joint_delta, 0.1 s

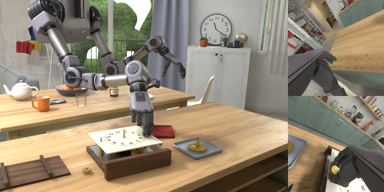R joints 31 9 69 -22 -79 58, 606 -437 942, 1 1 -100, 49 -87 0, 28, tips 16 25 124, 22 68 125, 5 68 126, -11 41 63, -27 38 58. L joints 20 2 109 2 -93 1, 549 280 1026, 0 0 -100, -100 0 0, 96, tips 15 12 123, 26 -105 124, 5 -106 125, -16 -106 122, -40 -102 103. Torso joints 537. Base. Camera 889 -1375 1301, -29 93 -23, 95 30 2

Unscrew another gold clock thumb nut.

R591469337403408757499t500500500i500500500m500500500r500499503l500500501 L500500500501500500500 B500500500
